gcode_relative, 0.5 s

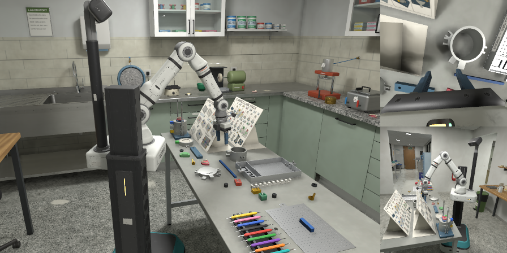R 279 -443 108, 3 -6 -100, -77 -64 2, 62. Base. Camera -1371 -449 713, 95 11 -30, 12 -99 0

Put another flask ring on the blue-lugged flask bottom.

G91 G1 X-29.3 Y-52.7 Z-11.6 A3.4 B1.4 C-15.0 S99.6
